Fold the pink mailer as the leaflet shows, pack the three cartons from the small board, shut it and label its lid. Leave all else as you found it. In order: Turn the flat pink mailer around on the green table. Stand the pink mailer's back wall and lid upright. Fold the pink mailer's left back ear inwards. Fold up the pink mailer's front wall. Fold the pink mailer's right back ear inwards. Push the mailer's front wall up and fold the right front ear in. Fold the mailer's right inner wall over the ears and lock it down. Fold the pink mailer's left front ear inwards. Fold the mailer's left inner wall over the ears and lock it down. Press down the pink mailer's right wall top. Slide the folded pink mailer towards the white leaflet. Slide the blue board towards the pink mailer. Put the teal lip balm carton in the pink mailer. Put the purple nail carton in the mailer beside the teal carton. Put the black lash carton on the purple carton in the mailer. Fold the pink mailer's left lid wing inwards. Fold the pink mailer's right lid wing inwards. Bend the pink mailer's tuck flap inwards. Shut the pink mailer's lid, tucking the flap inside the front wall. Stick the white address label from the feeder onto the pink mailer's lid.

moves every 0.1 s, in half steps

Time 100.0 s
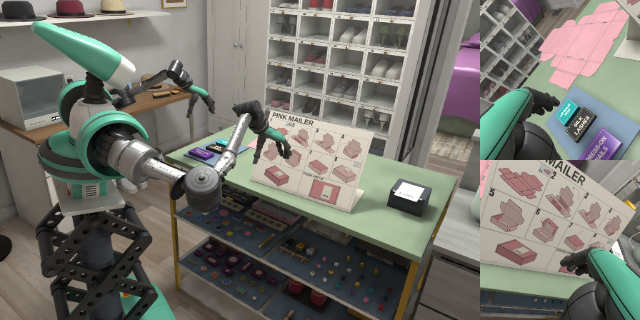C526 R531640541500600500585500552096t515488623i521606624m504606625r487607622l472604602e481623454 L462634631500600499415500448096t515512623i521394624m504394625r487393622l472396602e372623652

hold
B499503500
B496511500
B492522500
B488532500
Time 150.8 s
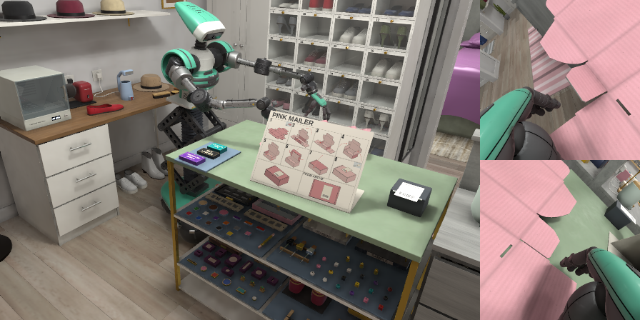C526 R559675651504600498590495456096t515488623i521604625m504606625r487607622l472604602e458638695 L613673740489599505411488544096t515512623i521398625m504394626r487394622l472397603e539619811

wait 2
Rt501500500
Rt520512503i501509496m500504500r500501500
Rt550542496i502520490m500514497r499509497l499502499 L500498500
Rt559572478i504533479m501534488r498516493l495508495
Rt535589458i505532476m501534485r496530483l491514489
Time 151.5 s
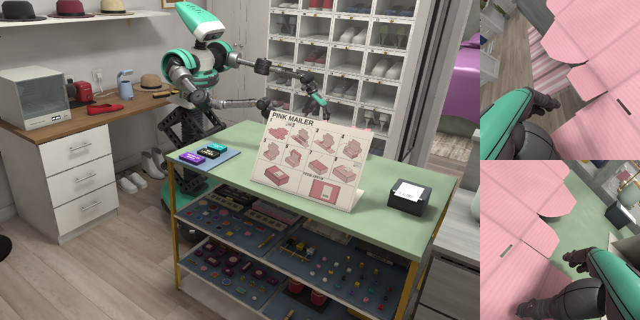C526 R559675651504600498590495456084t563523620i523622616m504622622r487615619l470607601e458638695 L613673740489599505411488544096t515512623i521398625m504394626r487394622l472397603e539619811

Rt497578456i504520482m501529482l490515486
Rt481549471i502507492r497520484l493510490
Rt482522487i501504496m500508492
Rt489508496m500504496l498503496
R500506500r500502497l499502497 L500504500
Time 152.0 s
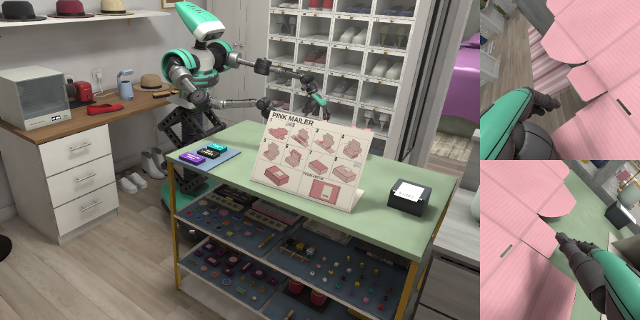C526 R559675651504600498590495456030t559602576i527641601m505652603r483644599l461621588e458638695 L613673740489599505411488544096t515512623i521398625m504394626r487394622l472397603e539619811

R498532501t496502500i500503496l499502497 L500520500
R496558502501502502500i500503496r500501499 L500536500
R495564503t499501499 L500540500
R495554503t500500499 L500536500500502500500
R493544504t501500499i500503496 L498528501
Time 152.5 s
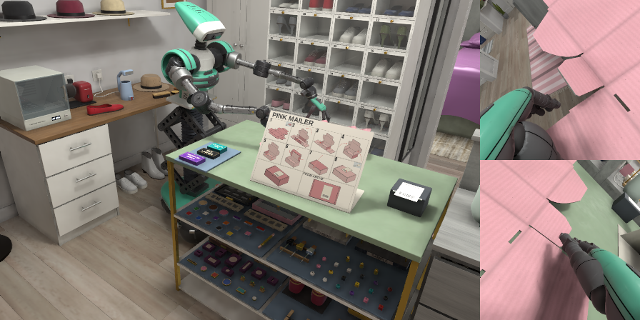C526 R559686651503600498589496455029t555604575i526642599m505653602r483645597l460620588e458641697 L613680740489599505411488544096t515512623i521398625m504394626r487394622l472397603e538622809

R494532506500500500500i500502497 L496524502
R489518508i500503496 L496518502
R481510510501500502500i500502498 L495512503
R471506513502500504500t499500500i501501498e462514484 L489504506
R458500520503500505500i501501498r500499500 L479500511
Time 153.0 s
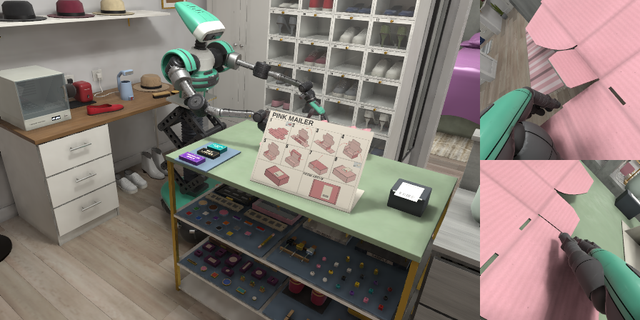C526 R555691653504600498589495455031t556604574i526644597m504656598r483645597l460621588e453645696 L611685741489599505411488545096t515512623i521398625m504394626r487394622l472397603e539624812

R444496527505502509500i501502497m500496505 L463500520e530508574
R433492531507504512500i500500499 L449498523500502500500
R429490533507504514500i500499501m500495506 L442498526500504500500
R429492533509504513500m500495506r500499501 L442500526501506502500
R430492535509504513500m500495506r500501500 L443500525
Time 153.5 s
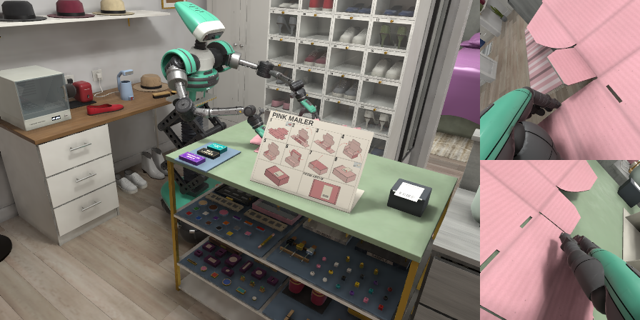C526 R539689661497600501588503453031t555604574i527644596m505655600r483644597l460621588e437649691 L599685746490599505412489547096t515512623i521398625m504394626r487394622l472397603e545627832

R430490535510504515500m500494506r500499501 L445500525501504502500
R428490536508504516500r500500501 L444500527500504500500
R428492536508504516500m500494506 L444500527501504502500
R429492537510504515500m499495506 L444500527501504502500e504496546
R431492536510504515500m499494507r500500499 L444500527501506502500
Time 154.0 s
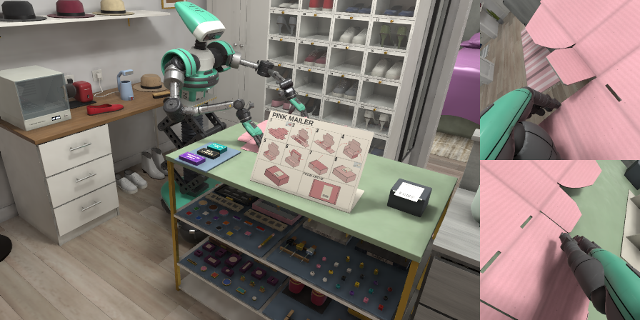C526 R523686669488599506586513451030t555604574i527644596m505654601r483645598l460621588e423649688 L585685752490599506414488549096t515512623i521398625m504394626r487394622l472397603e546628845

R431490536510506515500r500501498 L445500529
R432490538510506515500r500500499l500502497 L445498529501504502500
R431492541511504517500e457478491 L445500529501504502500
R431492541511504517500 L445500529501506502500
R431492541510504515500m500494506 L445500529
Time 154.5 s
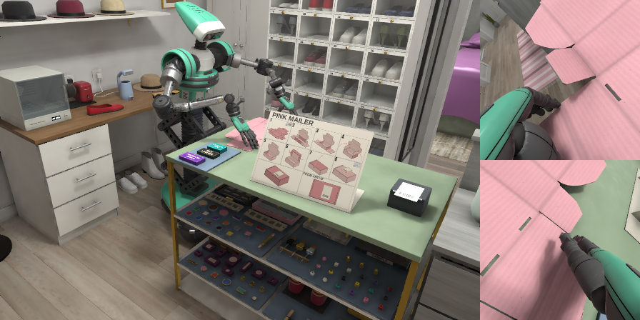C526 R504683679478597514582526449030t555604574i527644596m504654602r483645597l461621588e410644686 L569685760490599506416488553096t515512623i521398625m504394626r487394622l472397603e545628856

R431492541510504515500 L445500529500504500500
R431490541511504517500 L444500532500504500500
R431490541511506517500 L445500533502504499500
R432490543510506515500 L446500531503504501500e495494530
R434492542510504515500m500495506 L450502529501504502500e494492528
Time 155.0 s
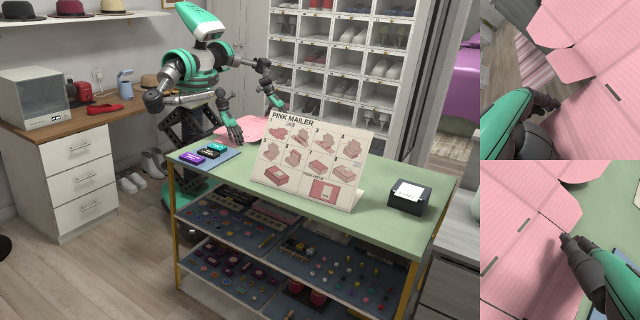C526 R487680690470593521576537447029t555604574i527644596m504652603r483645597l461621588e398637685 L555685768491599507418488556096t515512623i521398625m504394626r487394622l472397603e543628865

R441494538509504513500 L455500526501504502500
R446496535507504510500m501495505 L459500526501504502500
R450498533506502508500 L461502525501504502500
R452498530506502508500 L464500521500504500500
R459498529506502508500m500496504 L469500519
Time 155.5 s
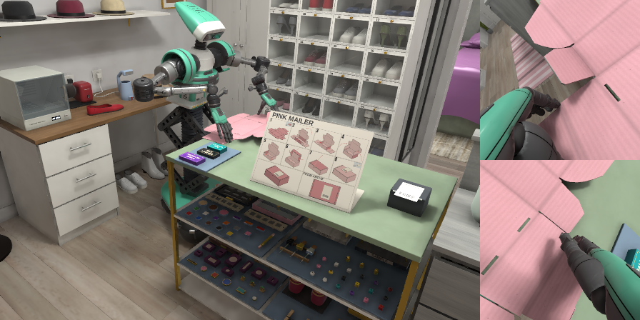C526 R474678698465590525573543447029t555604574i527644596m505652603r483645597l461621588e388621684 L544685775490599507420488559096t515512623i521397625m504394626r487394622l472397603e541628871

R464500526506504508500m500496505 L474500516500502500500i501495499
R477500517 L485500510i501496499
Rm499496505
Rm499495505
R496504500m499496504
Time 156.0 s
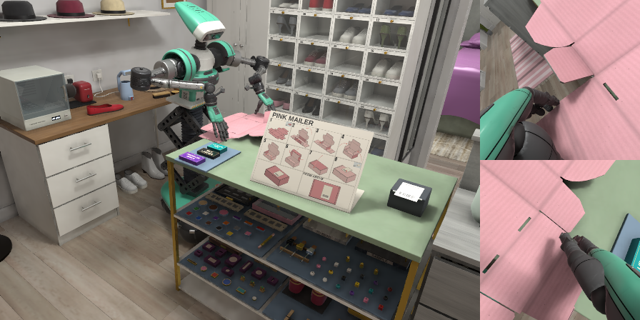C526 R469678702463589527571546447030t555604574i527644596m505653602r483645597l461621588e386610684 L541685777490599507420488559096t515512623i522393624m504394626r487394622l472397603e540628873

hold
hold
R500488504503496501500m499496505 L507480501498504496500
R513466511503490496500 L519450501493510490500
R523460517504480491500m500498502 L532444501487520489500
